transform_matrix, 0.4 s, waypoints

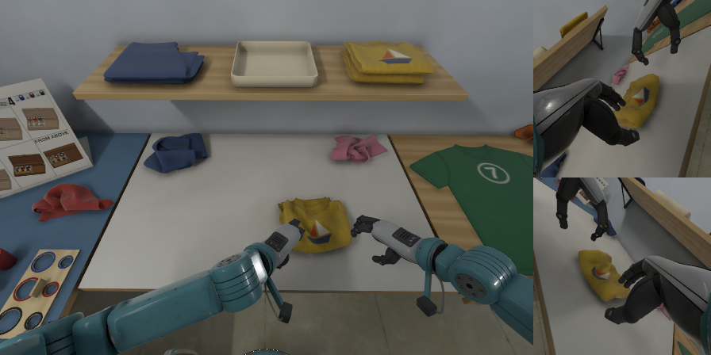R 375 -239 92, 24 16 -96, 79 54 29, 56, tips 15 12 124, 21 83 125, 4 83 125. L 366 -53 92, 24 -16 -96, -80 53 -29, 55, tips 15 -12 124, 21 -82 125, 4 -82 125. Base. Head 0 50. Camera 119 0 644, 65 0 -76, 0 -100 0
right matrix: -0.564 0.791 0.237 0.375 0.826 0.541 0.160 -0.239 -0.002 0.286 -0.958 0.092; gripper: 0.056; thumb: 0.015 0.012 0.124; index: 0.021 0.083 0.125; middle: 0.004 0.083 0.125
left matrix: -0.556 -0.796 0.241 0.366 -0.831 0.531 -0.164 -0.053 0.002 -0.292 -0.957 0.092; gripper: 0.055; thumb: 0.015 -0.012 0.124; index: 0.021 -0.082 0.125; middle: 0.004 -0.082 0.125
base: 0.000 0.000 0.000
head: -0.001 0.867

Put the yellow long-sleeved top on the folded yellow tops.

right matrix: -0.451 0.735 0.506 0.386 0.892 0.375 0.250 -0.213 -0.006 0.564 -0.826 0.058; gripper: 0.060; thumb: 0.015 0.009 0.124; index: 0.021 0.084 0.125; middle: 0.004 0.085 0.125
left matrix: -0.346 -0.773 0.532 0.377 -0.938 0.287 -0.194 -0.074 -0.003 -0.566 -0.825 0.055; gripper: 0.059; thumb: 0.015 -0.010 0.124; index: 0.021 -0.084 0.125; middle: 0.004 -0.084 0.125
head: -0.001 0.864
